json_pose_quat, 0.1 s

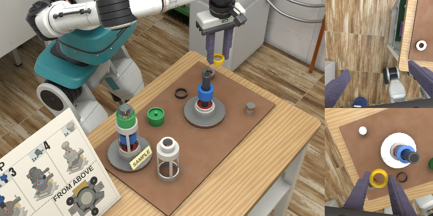R 487 -32 175, 0 0 -100, -66 -75 0, 39. L 430 220 242, 0 0 -100, 0 -100 0, 128. Base. Camera 864 -1067 1191, -32 58 -75, 89 46 -2
{"right": {"position": [0.487, -0.032, 0.175], "rotation": [0.002, -0.936, 0.351, -0.002], "gripper": 0.039}, "left": {"position": [0.430, 0.220, 0.242], "rotation": [0.001, 1.000, 0.001, 0.000], "gripper": 0.128}, "base": [0.000, 0.000, 0.000]}

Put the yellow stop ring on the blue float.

{"right": {"position": [0.488, -0.067, 0.206], "rotation": [0.001, -0.959, 0.283, 0.002], "gripper": 0.000}}
